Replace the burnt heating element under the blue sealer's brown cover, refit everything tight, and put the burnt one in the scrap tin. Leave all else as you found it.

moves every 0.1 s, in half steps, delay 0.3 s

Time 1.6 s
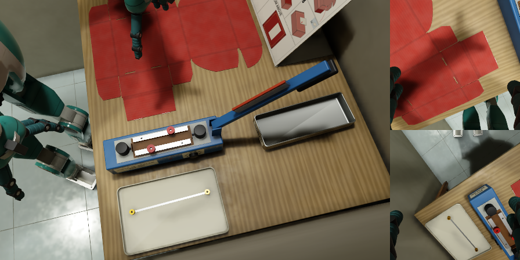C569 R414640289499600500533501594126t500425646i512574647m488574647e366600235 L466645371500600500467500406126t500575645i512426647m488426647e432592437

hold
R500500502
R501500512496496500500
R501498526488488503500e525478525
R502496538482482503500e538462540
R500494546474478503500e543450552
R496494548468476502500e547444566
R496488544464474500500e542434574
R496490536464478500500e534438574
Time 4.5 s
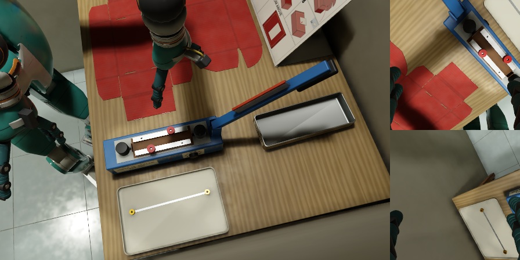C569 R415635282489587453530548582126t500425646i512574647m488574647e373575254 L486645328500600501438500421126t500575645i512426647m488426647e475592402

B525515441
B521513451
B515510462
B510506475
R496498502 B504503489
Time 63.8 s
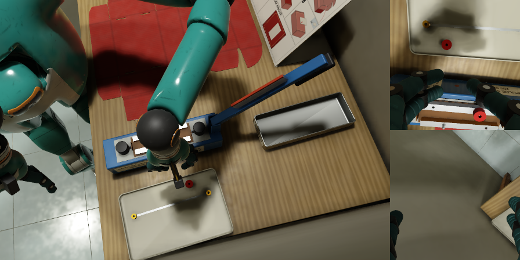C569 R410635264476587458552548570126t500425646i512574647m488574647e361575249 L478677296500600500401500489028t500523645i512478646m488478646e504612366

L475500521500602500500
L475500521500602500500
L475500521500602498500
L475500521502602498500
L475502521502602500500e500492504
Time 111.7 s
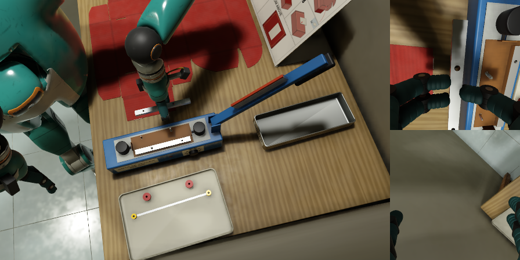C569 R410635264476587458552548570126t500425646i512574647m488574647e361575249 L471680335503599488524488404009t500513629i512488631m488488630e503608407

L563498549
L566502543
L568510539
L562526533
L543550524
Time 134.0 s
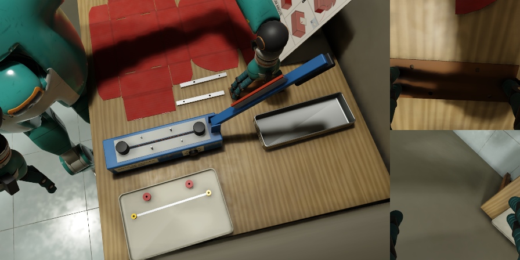C569 R410635264476587458552548570126t500425646i512574647m488574647e361575249 L538704361500600499597500524126t500570647i512425646m488425646e499618419

Lt500501498i500505500m500503500
Lt500499498i500506500m500504500
Lt500498499i500506501m500506500
Lt500499500i500503501m500502501
Lt500497501i500504501m500503501
Li500504501
L500500500
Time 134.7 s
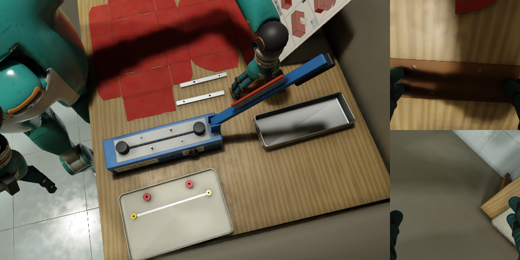C569 R410635264476587458552548570126t500425646i512574647m488574647e361575249 L538704361500600499597501524123t500571645i512431646m488430647e499618419

L500496500
hold
Lm500502500
Lt500499500i500501500
Li500499500
Lt500499500i500501500
Lt500500499i500499500
L500496500
L500482500
L500464500t500501500
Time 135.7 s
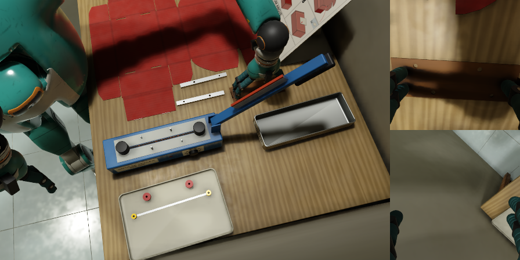C569 R410635264476587458552548570126t500425646i512574647m488574647e361575249 L538704361500600499597501524116t500567646i512435647m488433647e499618419

L500454500
L500456500
L498474500
L500492500
L500500500
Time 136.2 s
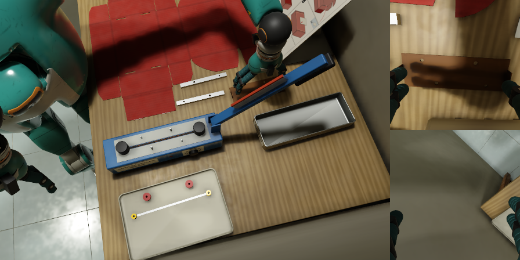C569 R410635264476587458552548570126t500425646i512574647m488574647e361575249 L538695361500600499597500524118t500568645i512434647m488433647e498612420

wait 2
Lt500501500i500499500m500499500
Lt500502501i500496500m500496500
Lt500503501i500494500
Lt500505500i500495500m500497500
Li500497500m500497500
Lt500503500m500497500
hold
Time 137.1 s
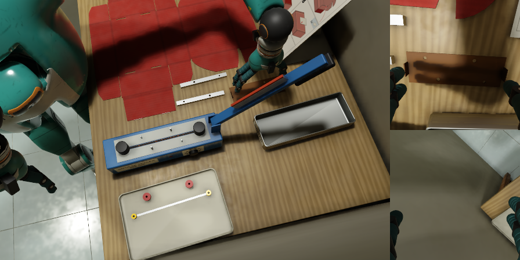C569 R410635264476587458552548570126t500425646i512574647m488574647e361575249 L538694361500600499597501524126t500572646i512427647m488429647e498612420

Lt500501500
L500498500t500496500i500504500m500504500
L500482500t500488500i500512500m500512500
L498462500500502500500i500512500m500511500
L492440498500514500500t500491499i500511499m500510499
L478430493500526500500t500493499i500511499m500511499
L447442483500536500500t500494500i500511500m500511500
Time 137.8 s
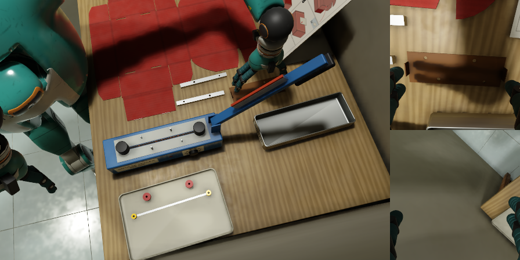C569 R410635264476587458552548570126t500425646i512574647m488574647e361575249 L538692361499600499597501524121t500570646i512432647m488432647e498611420

L417466472500540500500t500494500i500513500m500512500
L400486469502542500500t500493500i500513500m500513500
L398496467502542500500t500492500i500512500m500512500
L398500465500542500500t500491500i500512500m500512500
L396502465500542502500t500491500i500512500m500512500
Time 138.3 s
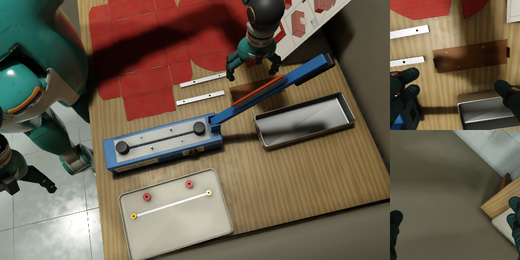C569 R410635264476587458552548570126t500425646i512574647m488574647e361575249 L527678358500600499600500499090t500557646i512450647m488450647e495599422

L396502465500540502500t500491500i500510500m500511500
L398500463500540500500t500491500i500505500m500505500
L402500455500542500500t500489500i500504500m500504500
L407502447500542502500t500488500i500502500
L413502436500540502500t500498500i500503500m500504500
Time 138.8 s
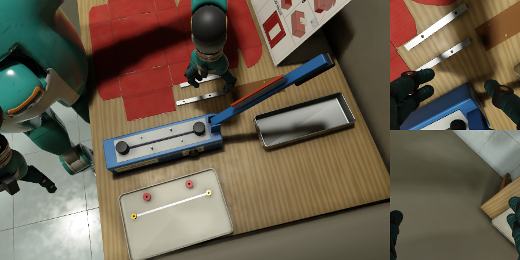C569 R410635264476587458552548570126t500425646i512574647m488574647e361575249 L499677349500600500592500461059t500544646i512468647m488468647e496601421

L416500430500540500500t500492498i500508498m500509498
L416500428500542500500t500497500i500502500m500502500
L418500430500542500500t500488498i500506499m500506499
L423500432500538500500t500499501i500496501m500496501e500528382
L429500435500536500500e497504390
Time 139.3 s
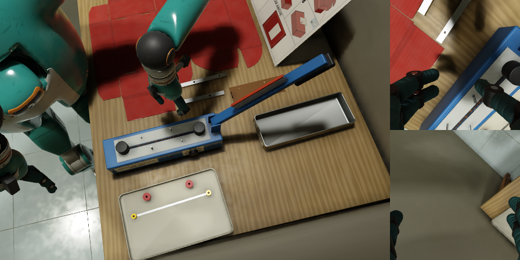C569 R410635264476587458552548570126t500425646i512574647m488574647e361575249 L471677332500600500567500426038t500531645i512476646m488476646e504627395

L437500445500532500500t500504501e491498404
L446502455500528502500e490490420
L454500460500522502500e489490434
L462500466500518500500
L471502475498516500500
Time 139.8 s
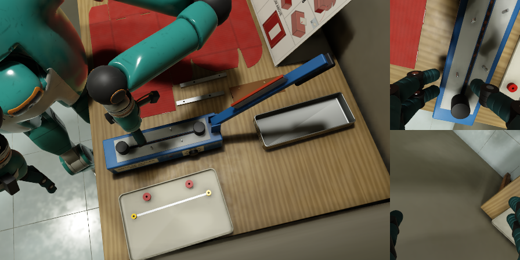C569 R410635264476587458552548570126t500425646i512574647m488574647e361575249 L453677316501600500541500409038t500528646i512473646m488473647e503631371

L481504483498510502500
L492502490500504502500
L498500498500502500500
hold
L500500500
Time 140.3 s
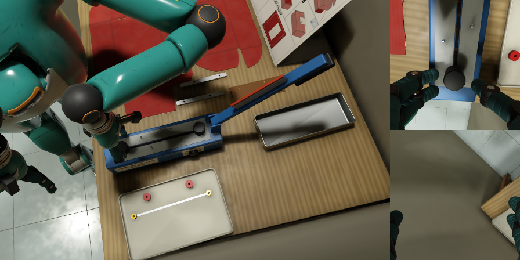C569 R410635264476587458552548570126t500425646i512574647m488574647e361575249 L444678308500600500525500403040t500529646i512472647m488472647e499631358

L500502500t500499500m500501500
L500514500t500493498i500505499m500505499
L500526500t500499500i500501500m500501500
L500528500i500501500
L500524502t500502501
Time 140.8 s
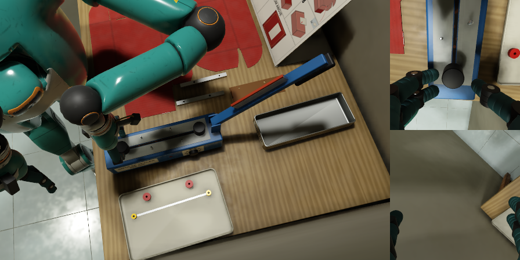C569 R410635264476587458552548570126t500425646i512574647m488574647e361575249 L444678308500600500524500403039t500528646i512472647m488473647e499631357

L500514502
hold
hold
Lt500495500i500504500m500504500
Lm500505500
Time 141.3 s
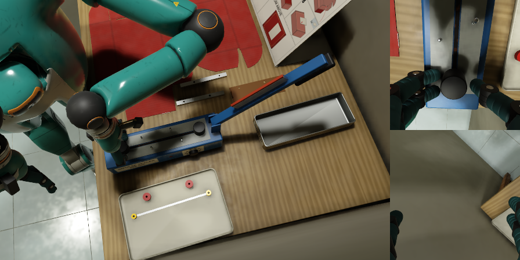C569 R410635264476587458552548570126t500425646i512574647m488574647e361575249 L444684308500600500524500403036t500527646i512474646m488474647e498634358

Lt500494500i500504500m500505500
Lt500494500i500504500m500505500
Lt500499500i500504500m500501500
Li500504500
Lt500487495i500507498m500509497
Lt500476489i500515494m500518493
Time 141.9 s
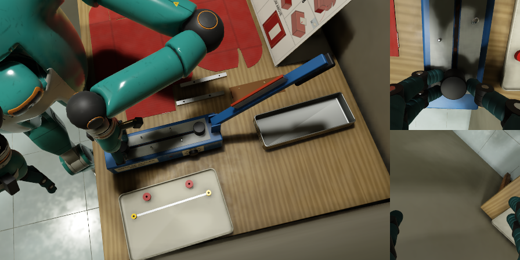C569 R410635264476587458552548570126t500425646i512574647m488574647e361575249 L444684308500600500524500403026t500522646i512480647m488478647e498634358

Lt500475489i500516494m500518493
L498500500t500477490m500518494
Lt500476489i500516494m500519493
Lt500474488i500518493m500522492
Lt500471486i500520492m500524491
L498498500t500470484i500521491m500525490
L498486500
L498476500
L500480500t500473487i500519492m500524491
Lt500479491i500515495m500519493
Li500514495
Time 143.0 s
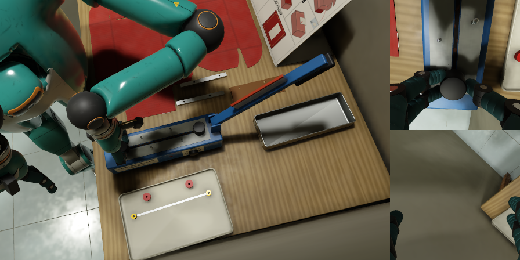C569 R410635264476587458552548570126t500425646i512574647m488574647e361575249 L444683308500600500525500403022t500519645i512482646m488479646e499634358

hold
Li500515494
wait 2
L500492500
L500484500
L498482500e504482496
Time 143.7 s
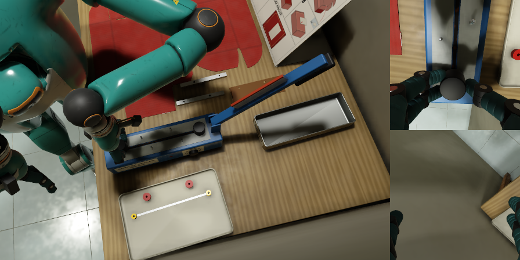C569 R410635264476587458552548570126t500425646i512574647m488574647e361575249 L444681308500600500524500403022t500519645i512481646m488479646e499632358

L500482502500498500500e506474498
L506480508500496500500e510464507
L515480517500492500500e513468521
L525484527500480500500
L532492534500470502500
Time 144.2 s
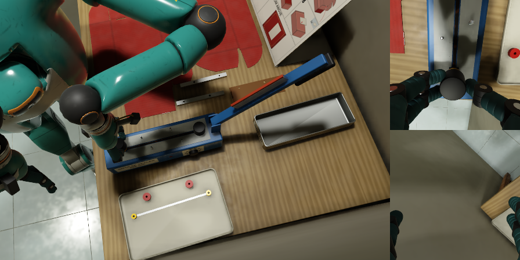C569 R410635264476587458552548570126t500425646i512574647m488574647e361575249 L444677308500600500525500403022t500519645i512481646m488479646e500627358

L536498538500466502500
L536500538500466500500
L536500538500466500500
L536500538500468500500
L536500538502466500500
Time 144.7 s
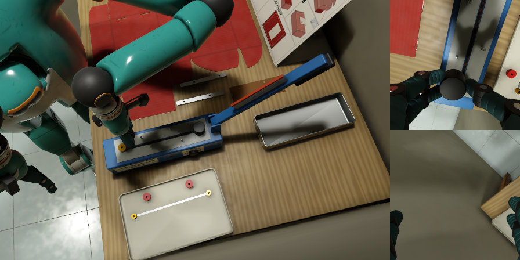C569 R410635264476587458552548570126t500425646i512574647m488574647e361575249 L452674317500600500547500412022t500519645i512481646m488479646e504622371

L536500538502466500500
L536502538500466500500
L536504538500466500500
L534512536500466500500
L530522533500468500500
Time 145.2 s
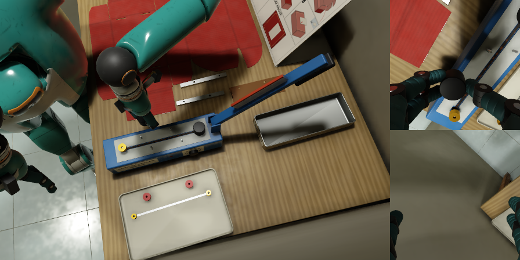C569 R410635264476587458552548570126t500425646i512574647m488574647e361575249 L461674327500600500572500431022t500519645i512481646m488479646e506617389

L523536525500468500500
L515546515500466500500
L508550506500466500500
L502552500500466500500
L500552500500466500500
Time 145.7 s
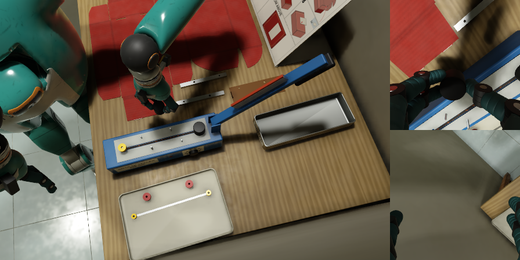C569 R410635264476587458552548570126t500425646i512574647m488574647e361575249 L469680335500600500590500457022t500519645i512481646m488479646e504615401

L500552500500468500500
L500548500500476500500t500480492
L500546500500486500500
L500536500
L500526500498498500500
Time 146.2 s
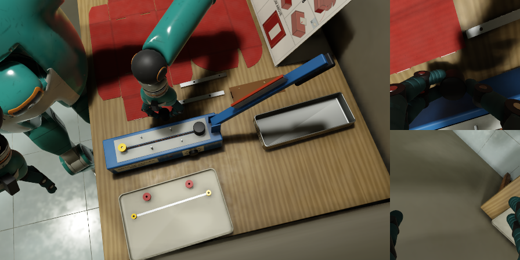C569 R410635264476587458552548570126t500425646i512574647m488574647e361575249 L470694336500600500599500486022t500519645i512481646m488479646e504624401

L500518500
L500510500t500484494i500511496m500515495
L500504500t500494499i500504499m500505499
Lt500501500i500499500m500499500
L500502500t500502500i500498500m500498500
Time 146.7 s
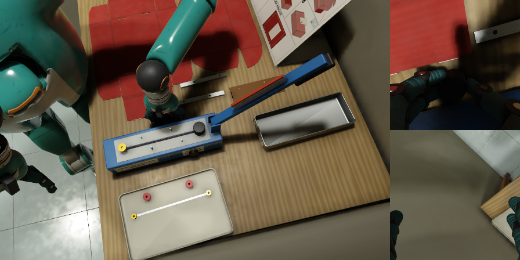C569 R410635264476587458552548570126t500425646i512574647m488574647e361575249 L470702336500600499600500491022t500520645i512482646m488479646e503628401

Lt500503500i500497500m500497500
Lt500504500i500496500m500496500
Lt500505500i500495500m500495500
Lm500497500
Li500497501m500499500
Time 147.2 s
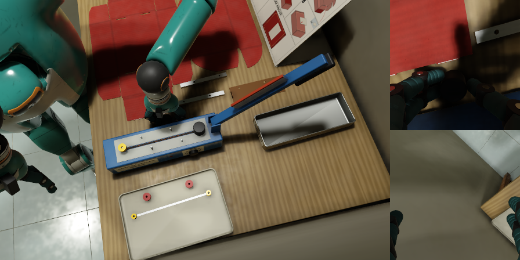C569 R410635264476587458552548570126t500425646i512574647m488574647e361575249 L470702336500600499600500491030t500524646i512478646m488476647e503628401

Lt500501500
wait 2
L500484500t500502500i500499500m500499500
L500466500500502500500
L500458500500514498500t500501500
L500456500502526498500
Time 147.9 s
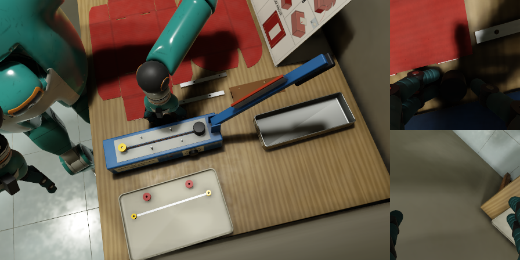C569 R410635264476587458552548570126t500425646i512574647m488574647e361575249 L470702336500600499600500491038t500528646i512473647m488473647e503628401

L500456500502532500500
L500456500500534500500
L502456500500534500500
L504456498500534500500
L510460496500534500500
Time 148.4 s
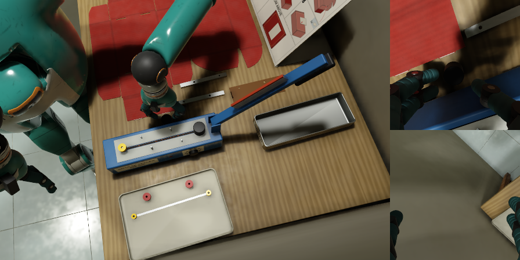C569 R410635264476587458552548570126t500425646i512574647m488574647e361575249 L470690336500600500596500472040t500529646i512472647m488472647e504620402

L516462491500534500500
L525470485502534500500
L531478480502536500500
L535488478500536500500
L537496480500534500500
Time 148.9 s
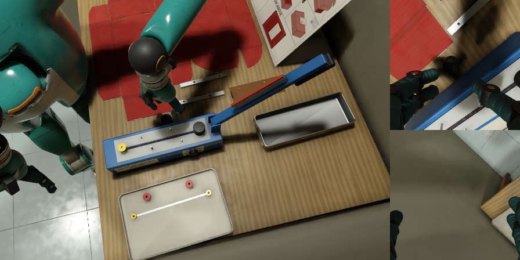C569 R410635264476587458552548570126t500425646i512574647m488574647e361575249 L472679334500600499582499443040t500529646i512472647m488472647e504614402

L539498478500534500500
L539500478500534500500
L539500478500534498500
L537500478500534498500
L537500478500534500500
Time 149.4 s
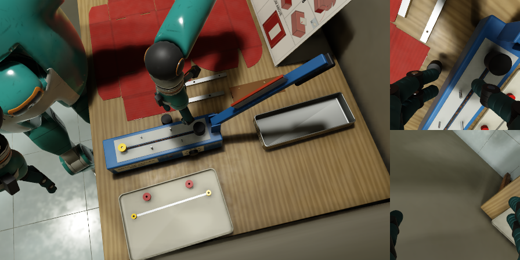C569 R410635264476587458552548570126t500425646i512574647m488574647e361575249 L481677329500600500562500421040t500529646i512472647m488472647e505614400

L537500478500532500500
L529502483498528498500
L521504487498522498500
L512502495500512500500
hold
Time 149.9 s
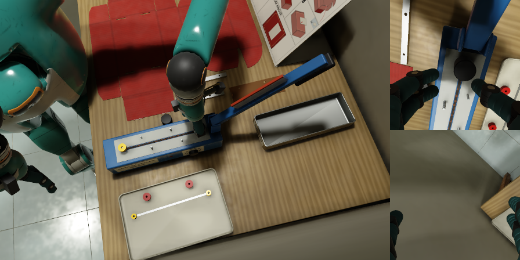C569 R410635264476587458552548570126t500425646i512574647m488574647e361575249 L492677322500600500532500405040t500529646i512472647m488472647e505616396

L500500500
hold
L500502500t500499500i500501500m500501500
L500516500t500493499i500505499m500505499
L500530498t500499500i500501500m500501500
L500532498t500499500m500501500
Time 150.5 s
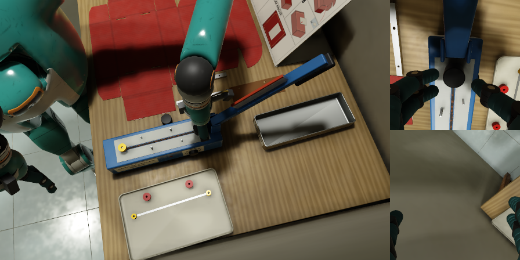C569 R410635264476587458552548570126t500425646i512574647m488574647e361575249 L494678321500600500524500403040t500529646i512472647m488472647e505616395

L500526498500500498500t500502500i500499500
L500514500
hold
hold
Lt500495500i500505500m500505500
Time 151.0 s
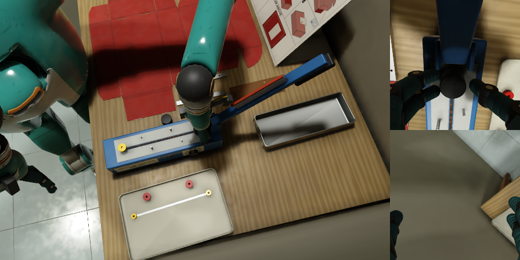C569 R410635264476587458552548570126t500425646i512574647m488574647e361575249 L494684321500600500524500403036t500527645i512474647m488474647e505619395

hold
Lt500495500i500505500m500505500
Lt500495500i500505500m500502500
Lt500495500i500502500m500500499
Lt500495498i500505498m500505498
L500502500t500484493i500513495m500515495
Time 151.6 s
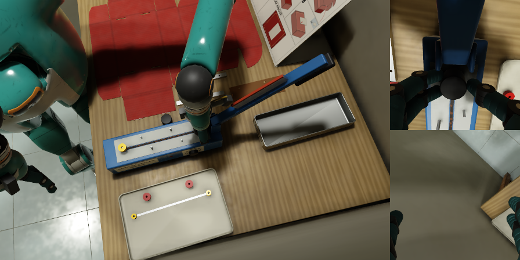C569 R410635264476587458552548570126t500425646i512574647m488574647e361575249 L494684321501600500524500403027t500522646i512479647m488478647e505619395

Lt500479490i500518493m500519494
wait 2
L500486500t500480491
L500476500
L500478500t500478490i500517494m500519493
Lt500480492i500516495m500518494
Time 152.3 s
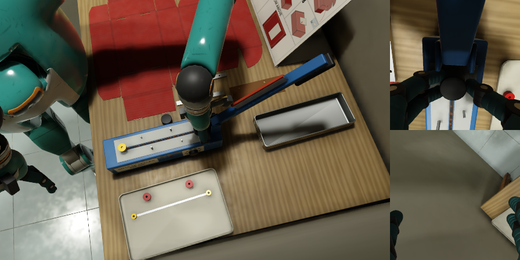C569 R410635264476587458552548570126t500425646i512574647m488574647e361575249 L494684321500600500525500403022t500520645i512481646m488479646e505619395

hold
hold
L500492500
L500484500
L500480500
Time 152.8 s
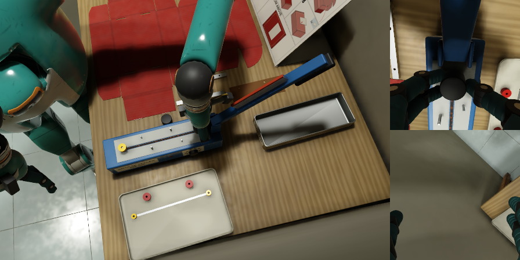C569 R410635264476587458552548570126t500425646i512574647m488574647e361575249 L495681321501600500524500403022t500520645i512481646m488479646e505618395

L498482502
L495480512500496500500
L491478524500490500500
L486484543500480500500
L481494557500472502500
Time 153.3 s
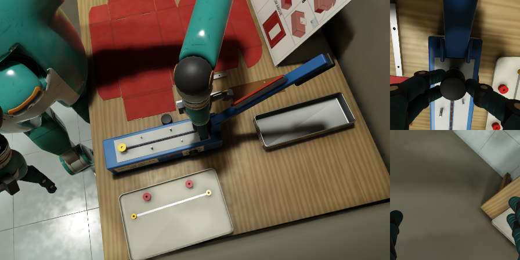C569 R410635264476587458552548570126t500425646i512574647m488574647e361575249 L494676322501600500526500403022t500520645i512481646m488479646e505615396

L479498567500468502500
L483500569500464500500
L503500564500464500500
L527502553500464502500
L550510530500464502500
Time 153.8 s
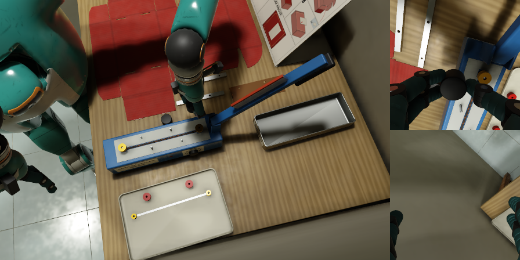C569 R410635264476587458552548570126t500425646i512574647m488574647e361575249 L490674337501600500550499413022t500520645i512481646m488479646e501605411

L560522507500464500500
L548542498500466500500
L530562497500470500500e509528490
L512572499500484500500
L504572500500494498500t500478490i500517493m500519493
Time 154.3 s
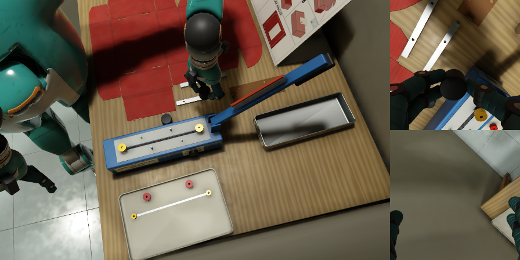C569 R410635264476587458552548570126t500425646i512574647m488574647e361575249 L500678344500600500574500432022t500520645i512481646m488479646e498600417

L500568500t500479491i500516494m500518494
L500556498t500480491i500515494
L500540498
L500530500
L500518502
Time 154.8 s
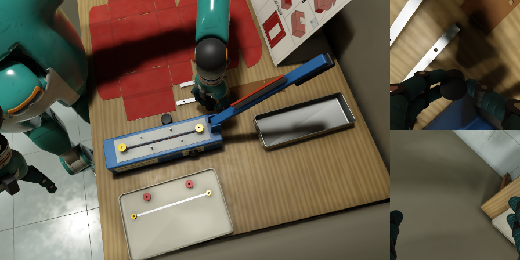C569 R410635264476587458552548570126t500425646i512574647m488574647e361575249 L503696344500600500581500441022t500520645i512481646m488479646e500609414

L500510500t500484494i500512496m500514496
Lt500495498i500504499m500505499
L500502500t500501500i500499500m500499500
Lt500502500i500498500m500498500
Lt500503500i500497500m500497500
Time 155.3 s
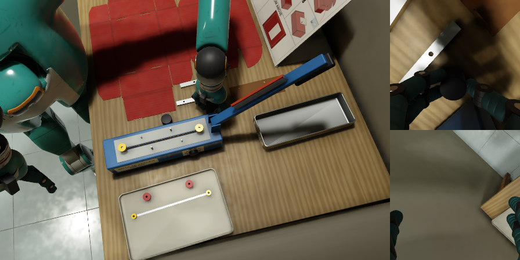C569 R410635264476587458552548570126t500425646i512574647m488574647e361575249 L503702344500600500581499441023t500520645i512481646m488479647e501614413

Lt500503500i500496500m500496500
Lt500505500i500494500m500496500
hold
hold
hold
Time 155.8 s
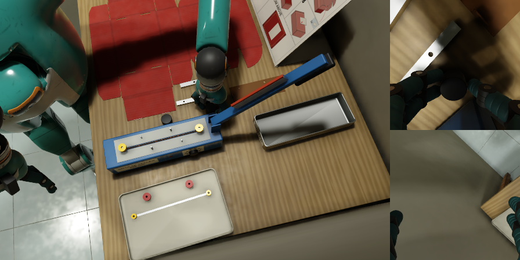C569 R410635264476587458552548570126t500425646i512574647m488574647e361575249 L503702344501600500581499441033t500525645i512476647m488474647e501614413

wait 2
L500484500
L500464500t500497501i500504500m500505500
L500442500t500496501i500505500
L498428500t500496500
L494424500t500494498i500504499m500505499
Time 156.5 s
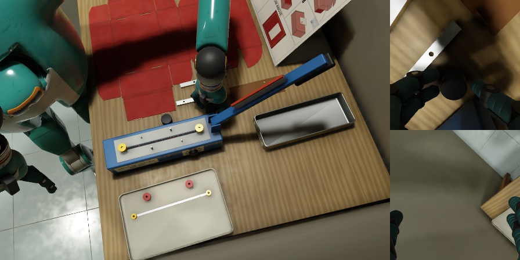C569 R410635264476587458552548570126t500425646i512574647m488574647e361575249 L503700344501600500581499441038t500528645i512473647m488473647e501612413

L488430501500504502500t500499500i500501500m500501500
L478446501500522502500
L468462502500542500500
L460480502502568498500m500499500
L454492500502588500500
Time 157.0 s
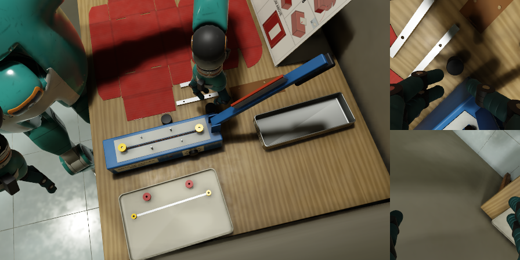C569 R410635264476587458552548570126t500425646i512574647m488574647e361575249 L501683344500600500580499440026t500522645i512478646m488479646e499603416

L452498496502596500500
L451500490500596500500
L453500484500596500500e509512480
Re500500500 L457500480502598500500e515520473
L461500474502598500500
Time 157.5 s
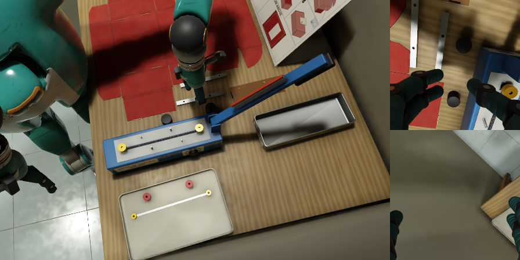C569 R410635264476587458552548570126t500425646i512574647m488574647e361575249 L489677344501600500518500402029t500524646i512478646m488478647e499602415

L459506472502598502500
L464496468498598500500
L462500470500596500500
L462502468502596498500
L462500468500596498500
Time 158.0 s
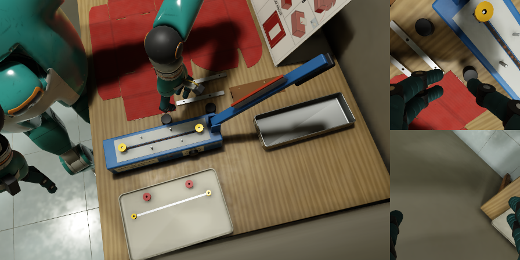C569 R410635264476587458552548570126t500425646i512574647m488574647e361575249 L478677337500600500433500426029t500524646i512478646m488478647e503610406

L462500468500598500500
L464500468502598500500e507518446
L464500468502596500500
L462500468500596500500
L462500468500596500500
